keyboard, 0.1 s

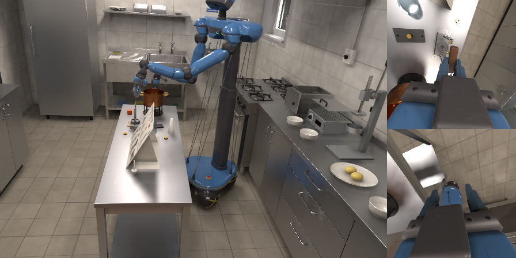R -292 880 2658, -8 100 0, 4 0 100, 66. L -359 707 2040, -22 95 -22, -95 -26 -19, 17. Base. Camera 962, 3 42 91, 100 -7 0

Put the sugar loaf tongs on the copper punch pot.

L> x17 B -2 -2 0.3
